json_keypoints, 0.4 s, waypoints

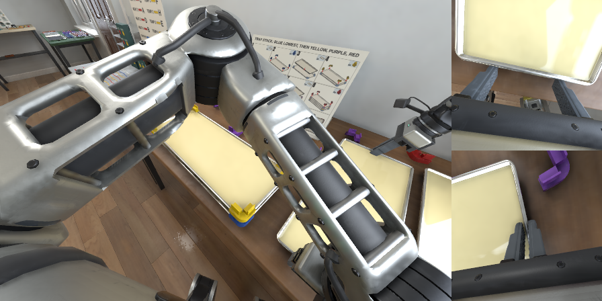R 611 -343 906, 9 34 -94, 89 -46 -8, 8. L 195 -128 904, 17 -9 -98, -46 -89 0, 86. Base. Camera 118 23 1281, 67 21 -71, 29 -96 0
{"right": {"points": [601.0, -383.8, 1018.1, 599.0, -336.7, 906.9, 623.5, -349.4, 904.6]}, "left": {"points": [175.0, -117.6, 1021.4, 171.1, -175.0, 903.5, 219.5, -80.6, 903.6]}, "base": [0.0, 0.0, 0.000]}

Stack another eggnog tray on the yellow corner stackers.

{"right": {"points": [595.2, -375.4, 1032.8, 592.0, -328.1, 922.1, 609.8, -336.8, 919.6]}, "left": {"points": [184.6, -119.6, 1039.3, 186.8, -180.5, 923.1, 234.1, -85.6, 922.7]}, "base": [-0.2, 0.0, 0.000]}
